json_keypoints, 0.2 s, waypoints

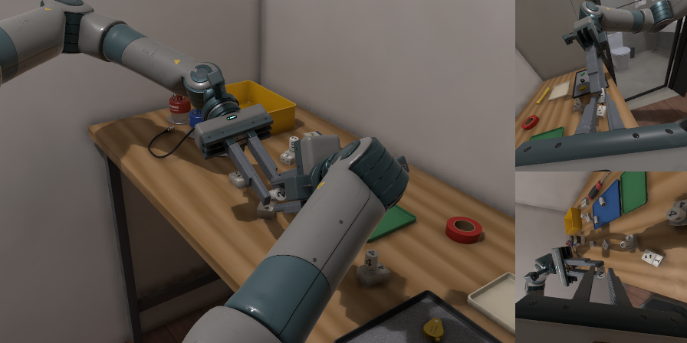R 565 323 948, -39 73 -56, 16 -54 -82, 29. L 550 347 936, 53 -75 -40, -84 -53 -13, 20. Camera 584 -402 1392, -7 87 -49, 100 8 1
{"right": {"points": [611.5, 235.2, 1014.6, 561.3, 336.8, 967.9, 569.1, 309.8, 927.1]}, "left": {"points": [485.8, 436.8, 983.9, 532.9, 336.7, 933.4, 566.1, 357.6, 938.5]}}

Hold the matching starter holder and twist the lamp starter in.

{"right": {"points": [611.2, 235.9, 1014.5, 561.1, 337.5, 967.7, 568.9, 310.6, 927.0]}, "left": {"points": [485.8, 436.7, 984.0, 541.0, 341.6, 934.7, 558.1, 352.4, 937.3]}}
